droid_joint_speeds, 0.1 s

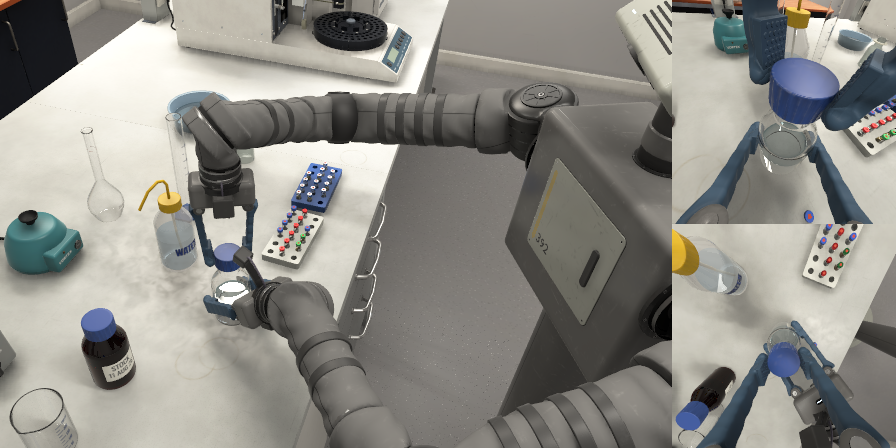R joints 72 35 -56 91 135 -148 -161, 574 -217 158, 1 0 -100, -100 0 -1, 44. L joints 72 10 -95 88 -149 38 -151, 575 -221 50, 41 -71 -58, -87 -50 0, 67. Camera 564 518 860, -18 -73 -66, -98 19 5

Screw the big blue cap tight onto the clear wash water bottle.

[-0.02, 0.02, 0.03, -0.03, -0.01, -0.01, -0.04, 0.73, 0.00, 0.00, 0.00, -0.01, 0.00, 0.00, 0.00, 0.54]
